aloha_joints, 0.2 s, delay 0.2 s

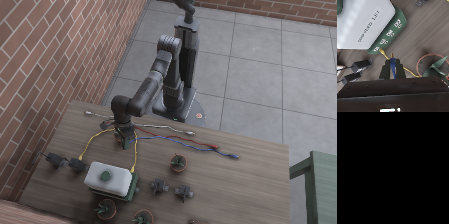R joints 1 16 66 8 70 33, 601 -43 999, 46 12 -88, -48 -80 -37, 13. Torso joints 200. Base. Camera 860 277 1981, -45 -18 -88, -36 93 0
[0.015, 0.286, 1.153, 0.140, 1.224, 0.578, 0.12, 0.200, 0.000, 0.000, 0.000]

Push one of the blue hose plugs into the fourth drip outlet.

[0.173, 0.418, 0.948, 0.454, 1.432, 0.222, 0.00, 0.200, 0.000, 0.000, 0.000]
